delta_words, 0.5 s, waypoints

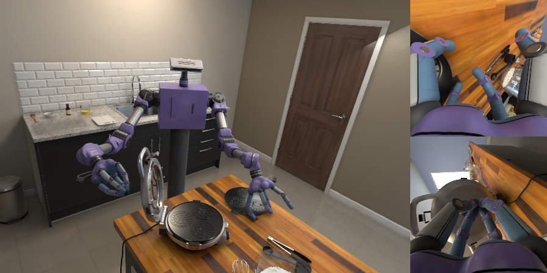R -276 665 881, 76 26 -59, 29 68 67, 3, tips 0 -12 180, 11 0 181, 0 11 181, -11 0 181. L 402 814 1002, 35 71 -61, 86 -50 -9, 170, tips 0 110 179, 80 0 179, 0 -80 179, 7 0 165. Camera 873, 4 40 92, 99 -10 0

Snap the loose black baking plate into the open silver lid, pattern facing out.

R right 0 close 3t500506497i492499495m499492495r508499495 L left 24 down 5 away 42 tipaway 0 open 2t500500500i501499500m503498500r500500500
